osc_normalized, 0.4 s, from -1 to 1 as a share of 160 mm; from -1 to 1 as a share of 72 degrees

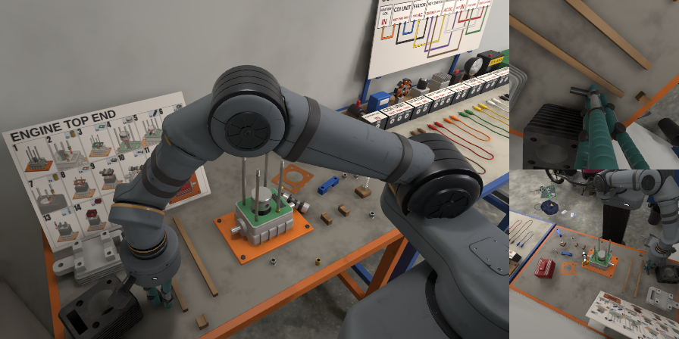R 438 360 15, 5 2 -100, -20 -98 -3, 15. Base. Camera 35 383 684, 65 -39 -65, -50 -86 2

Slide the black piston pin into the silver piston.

[0.000, -0.043, 0.126, 0.000, 0.000, 0.000, 1.00, 0.000, 0.000, 0.000]
